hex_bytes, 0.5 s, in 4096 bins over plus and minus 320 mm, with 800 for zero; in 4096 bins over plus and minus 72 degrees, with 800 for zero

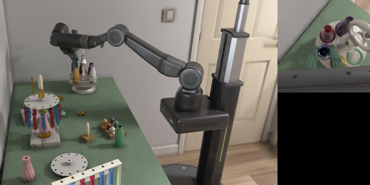R -359 666 1854, 25 87 43, 87 0 -50, 24. Base. Camera 867, 2 43 90, 100 -6 0

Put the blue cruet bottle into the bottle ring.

7908018C1800800800FFF800800800
